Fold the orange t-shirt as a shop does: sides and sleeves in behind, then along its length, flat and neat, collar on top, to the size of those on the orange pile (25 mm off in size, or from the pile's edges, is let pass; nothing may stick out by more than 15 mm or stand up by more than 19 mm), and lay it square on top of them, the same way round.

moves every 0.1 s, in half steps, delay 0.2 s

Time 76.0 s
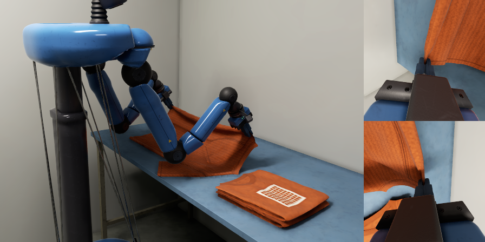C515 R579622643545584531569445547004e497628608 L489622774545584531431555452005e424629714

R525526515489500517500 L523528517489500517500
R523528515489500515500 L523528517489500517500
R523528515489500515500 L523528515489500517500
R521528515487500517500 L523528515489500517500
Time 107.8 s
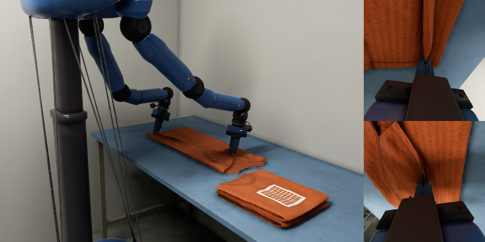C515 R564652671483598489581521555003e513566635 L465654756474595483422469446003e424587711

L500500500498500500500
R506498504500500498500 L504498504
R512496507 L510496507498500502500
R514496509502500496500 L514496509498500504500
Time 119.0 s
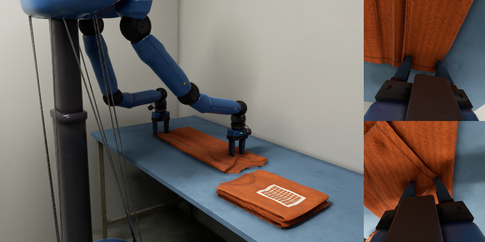C515 R570656675500600500582500557052e508572631 L472657759501600501418501443063e415591702

L488504491
L486504491
L486504493
L488504493
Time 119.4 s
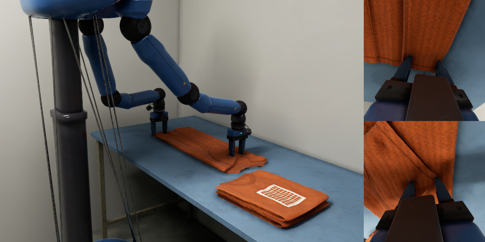C515 R570656675500600500582500557052e508572631 L470657757501600501418501443063e413592700

L488504491
L488504491
L490504493
hold
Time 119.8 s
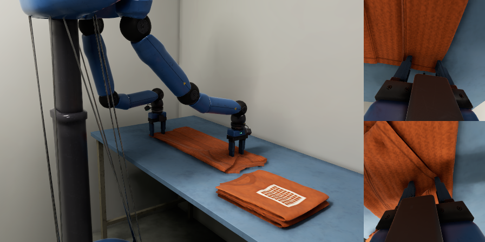C515 R570656675500600500582500557052e508572631 L467657756501600501418501443063e411593698

L496504498
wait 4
R500500500 L498502498
R500490500 L498492498
R500476500 L498480498
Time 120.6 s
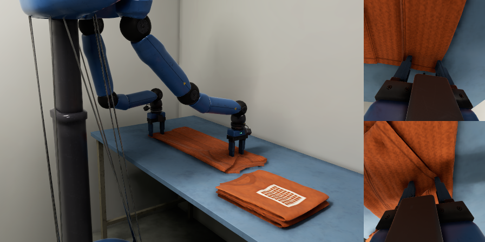C515 R570656675500600500582500557052e508572631 L467657755501600501418501443063e410593698

R500458500 L498462500
R500450500500504500500 L498448500500500500497
R500460498500514500500 L502456498500494498500
R500472500500526500497 L504470494500486498495
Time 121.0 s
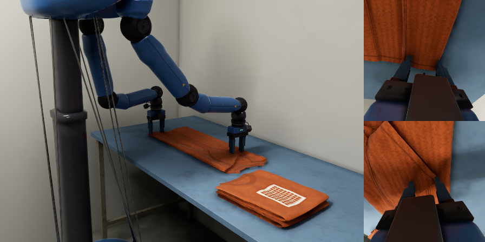C515 R570650675500600500583500556052e506575630 L466651755500600500418500443063e410593698

R502480500500532500500 L507476488500484496500
R502480502500534500500 L513476483502484496500
R504478502500534500500 L517474477502484496500
R504478502500532500500 L517472471502484496495
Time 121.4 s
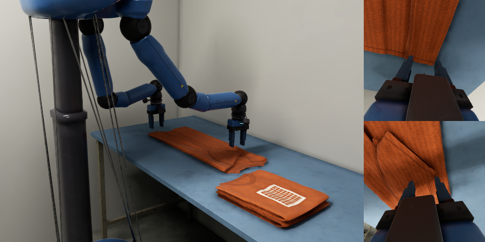C515 R570643675500600500592500539049e505575629 L468644753503600501424502435058e409593697

R504476502500532500500 L518470467500482496500
R504474502500534500497 L522470465500484496500
R506474504500534500500 L526470461502484496500
R506476504500534500500 L526470459502484496495
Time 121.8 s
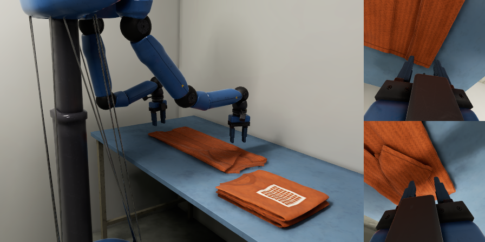C515 R571638675500600500599500514046e506574630 L472637746506600502433505426053e409594694

R506478504500534500500 L528472459500484496500
R506478504500532500500 L530474456500484496500
R506480504500532500500 L530476454500484496500
R504482502500534500497 L528478455500484496495
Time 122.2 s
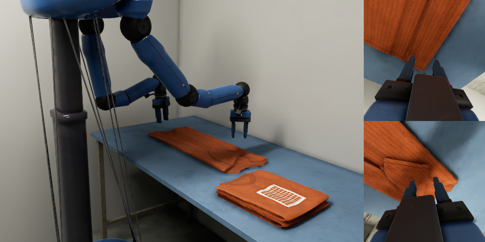C515 R572633676500600500599500487046e507573630 L478631737508600504443508418048e409594692

R504484502500534500500 L528482457502484496500
R506486504500532500500 L530488458502484496500
R506488504500532500500 L530490458498484496500
R504490504498534500500 L530492458494482498500
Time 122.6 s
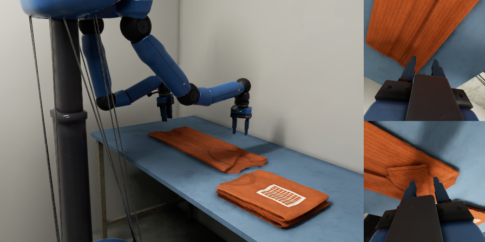C515 R573629677500600500592500462043e508572631 L484627727510599507454511412043e410594691

R502490504498534498500 L530494456494482500500
R504490506498532498500 L530496454494484500500
R504490504498532500500 L532494454494484500500
R502490506500534498500 L534494452494484500500
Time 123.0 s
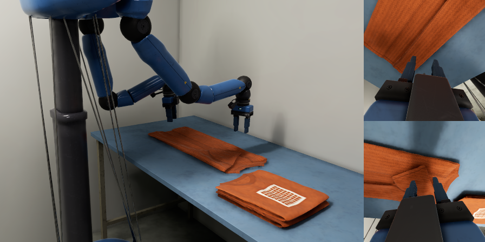C515 R574627678501600499579499439043e509571632 L491625718510599505467508406043e414593691

R502492506500534498500 L536496450494484500500
R502492506498532500500 L537496448494484500500
R502492508498532500500 L539494448494484500500
R502494508498534498500 L539496448494484500500
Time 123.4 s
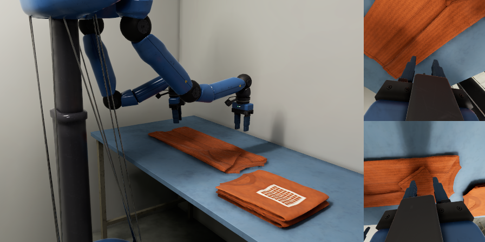C515 R575625679501600498561497421043e510569634 L499624707509600502479504402043e421592690

R502494508500534498500 L541496446494484500500
R500494508500532498500 L543496446494482500500
R500494508498532498500 L543496444494482500500
R500496508498532500500 L543498444494484500500
